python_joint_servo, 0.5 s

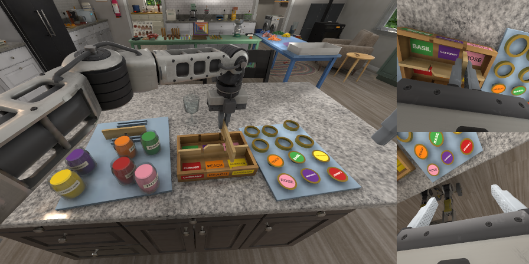R joints 119 72 -92 112 -72 110 -137, 357 -330 248, 0 0 -100, 0 -100 0, 110. L joints 94 2 -96 57 -83 87 69, 532 -8 101, 0 0 -100, 25 -97 0, 8. Torso joints 355. Base. Head 9 42. Camera 123 13 426, 74 12 -67, 16 -99 0
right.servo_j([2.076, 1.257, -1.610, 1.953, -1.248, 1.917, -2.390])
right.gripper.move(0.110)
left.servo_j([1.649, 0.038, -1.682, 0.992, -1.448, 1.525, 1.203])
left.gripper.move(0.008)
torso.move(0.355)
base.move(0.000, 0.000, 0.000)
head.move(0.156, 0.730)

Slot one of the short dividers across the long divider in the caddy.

left.servo_j([1.627, 0.049, -1.701, 1.030, -1.480, 1.481, 1.230])
left.gripper.move(0.000)
head.move(0.158, 0.730)
